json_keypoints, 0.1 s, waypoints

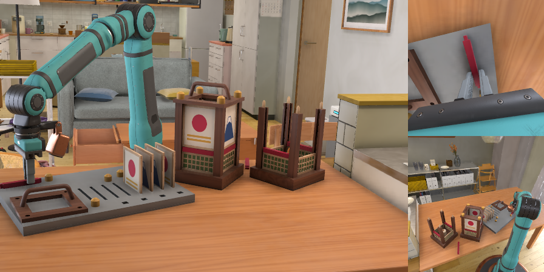R 392 -486 43, 0 0 -100, -99 -12 0, 15. Camera 1846 -696 519, -86 45 -24, 46 89 3
{"arm": {"points": [392.0, -486.3, 162.9, 409.6, -484.4, 42.9, 374.3, -488.5, 42.9]}}

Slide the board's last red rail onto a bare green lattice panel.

{"arm": {"points": [390.9, -487.5, 162.6, 401.8, -485.6, 42.7, 381.9, -487.8, 42.6]}}
